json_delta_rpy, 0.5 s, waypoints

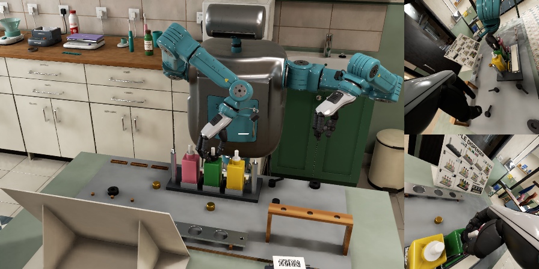R 486 1 151, -2 1 -100, 61 -79 -2, 27, tips 10 27 124, 24 68 125, 7 69 125. L 464 330 254, 0 0 -100, -71 71 0, 11, tips 15 -28 124, 15 -65 126, 6 -43 74. Base. Camera 1622 247 834, -86 -21 -46, -24 97 0

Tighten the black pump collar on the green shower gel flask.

{"right": {"position": {"x": -0.6, "y": -0.6, "z": -2.0}, "rotation": {"roll": 0.0, "pitch": 0.5, "yaw": -0.5}, "grip": 0.33, "thumb": {"thumb_x": -0.3, "thumb_y": -3.0, "thumb_z": -0.1}, "index": {"index_x": 0.7, "index_y": 2.4, "index_z": 0.1}, "middle": {"middle_x": 0.3, "middle_y": 2.8, "middle_z": 0.2}}, "left": {"position": {"x": 0.1, "y": 0.1, "z": 0.1}, "thumb": {"thumb_x": 0.0, "thumb_y": -0.1, "thumb_z": 0.0}, "index": {"index_x": -0.1, "index_y": 0.2, "index_z": -0.1}, "middle": {"middle_x": -0.1, "middle_y": -0.2, "middle_z": 0.1}}}
